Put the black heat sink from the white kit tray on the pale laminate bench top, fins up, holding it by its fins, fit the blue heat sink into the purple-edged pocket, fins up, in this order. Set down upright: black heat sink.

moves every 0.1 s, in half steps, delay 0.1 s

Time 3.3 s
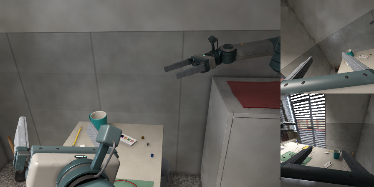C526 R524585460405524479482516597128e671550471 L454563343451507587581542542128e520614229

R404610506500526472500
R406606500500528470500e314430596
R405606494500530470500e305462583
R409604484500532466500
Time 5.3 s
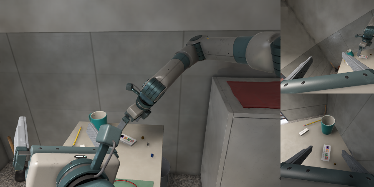C526 R479640448455583533559500580128e565562486 L454563343451507587581542542128e519614229

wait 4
R502496498
hold
hold
R492512507500500500460
R483530517500500500460
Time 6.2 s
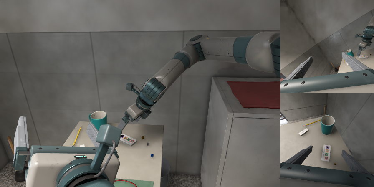C526 R479640449455583533560500580125e565562486 L454563343451507587581542542128e519614229

R472548528500500500460
R466556532500500500460
R468554528500500500460
R473542522500500500469
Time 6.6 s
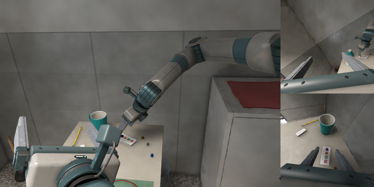C526 R475647453456583533560500580046e564565485 L454563343451507587581542542128e519614229

R483524513
hold
hold
R502500500
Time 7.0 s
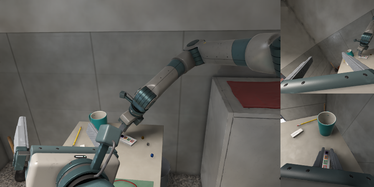C526 R472652455456583533560500580024e563566484 L454563343451507587581542542128e519614229

hold
hold
R502504498500500502497
R502510498
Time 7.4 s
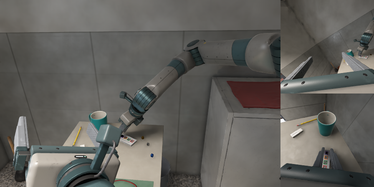C526 R472652456456583533560500580023e563566484 L454563343451507587581542542128e519614229

R502516498
R502514498
R500510498
R502504498
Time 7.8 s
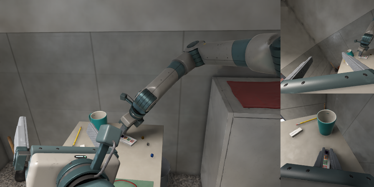C526 R472655456455583533560500580021e563568484 L454563343451507587581542542128e519614229

R502500498500500500497
hold
hold
R502498500500500500497
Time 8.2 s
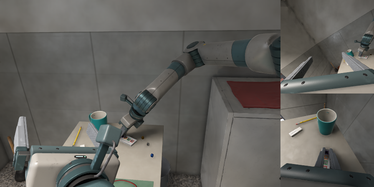C526 R472655455455583533560500580018e563568484 L454563343451507587581542542128e519614229

hold
R502498498500500500497
hold
R502496498500500500497
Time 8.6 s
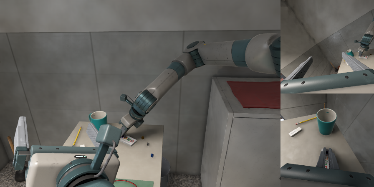C526 R472655456455583533560500580012e563568484 L454563343451507587581542542128e519614229

hold
R502496500500500500497
hold
R502494498
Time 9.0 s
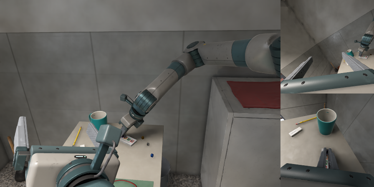C526 R472655456455583533560500580009e563568484 L454563343451507587581542542128e519614229

R502480496500500500508
R507466491
R532462468502498500500
R560470442502496500500
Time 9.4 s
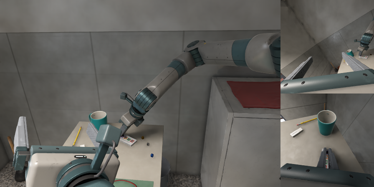C526 R473652454455583533560500580009e564566484 L454563343451507587581542542128e519614229

R587480416500492500500e510500503
R598490407500492500500
R596502408500490500500
R585512418
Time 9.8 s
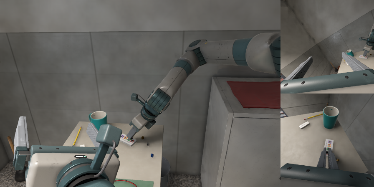C526 R487649441454583531556500583009e566567485 L454563343451507587581542542128e520614229

R558526442500494500500
R532534468
R513534487 L502498498
R506526496
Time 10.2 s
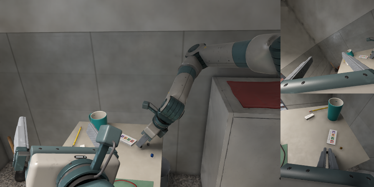C526 R494655433453583530554500584009e565572483 L454563343451507587581542542128e520614229

hold
hold
hold
hold
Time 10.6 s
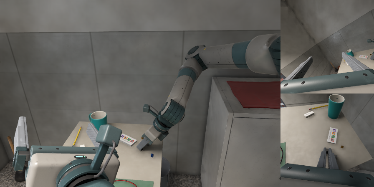C526 R494656433453583530554500584009e565573483 L454563343451507587581542542128e520614229

R500498498500500500515
hold
hold
R502498498
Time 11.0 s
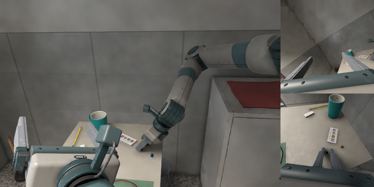C526 R494656433453583530554500584024e565573483 L454563343451507587581542542128e520614229

R502494498
R502482498
R508468495500500498500
R527462478498498496500
R545466459498496494500
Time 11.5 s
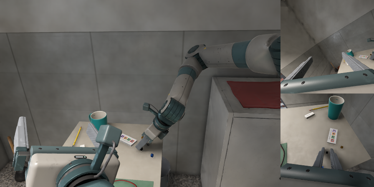C526 R495653433454583530554500584024e565571484 L454563343451507587581542542128e520614229

R560480444495494492500
R562494444495494492500
R547510459
R528518474498498496500
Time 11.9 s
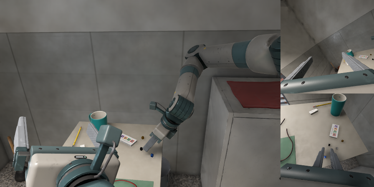C526 R504651424456586526551500586024e565573483 L454563343451507587581542542128e520614229

R513516487
hold
R504502498
hold
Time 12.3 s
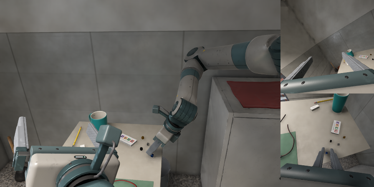C526 R506653423457586526551500586024e564574482 L454563343451507587581542542128e520614229

hold
R502500500500502500500
R502504500500506500497
R500508498500508500500
R500510498500508500500
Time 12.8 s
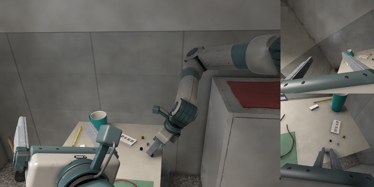C526 R506654423457586526553500585021e564575482 L454563343451507587581542542128e520614229

R500510498500506500497
R502512498
hold
hold
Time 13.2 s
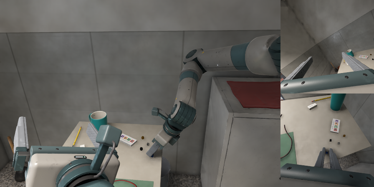C526 R505656423458587527555500583018e563576481 L454563343451507587581542542128e520614229

R502500500
R502500500500500500497
hold
R502498498500500500497
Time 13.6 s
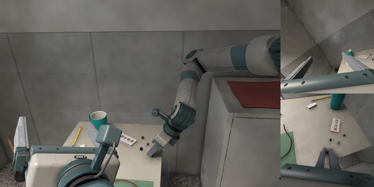C526 R506656423458587527555500583015e563576481 L454563343451507587581542542128e520614229

hold
R502498498500500500497
hold
R502498500500500500497
